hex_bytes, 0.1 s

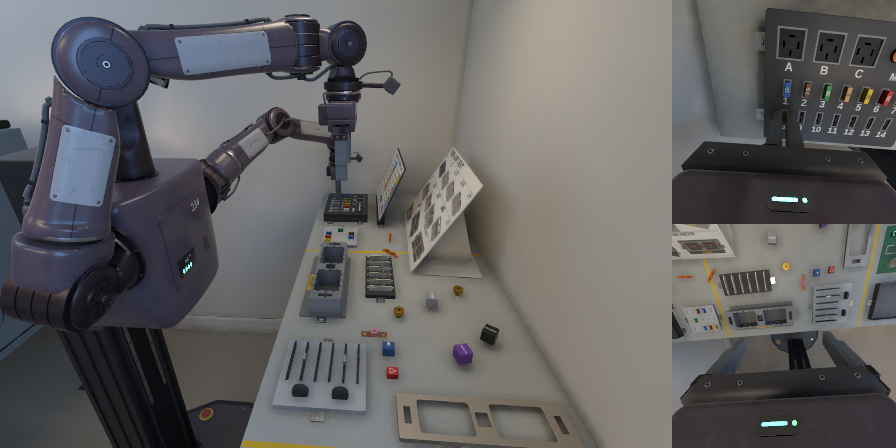R 12 181 649, 0 100 0, -9 0 -100, 110. L 2 489 1330, 1 100 1, -8 1 -100, 5. Base. Camera 536, -1 43 90, 100 2 0

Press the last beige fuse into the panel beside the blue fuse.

800800800800800800000800800800800800800FEF800800800
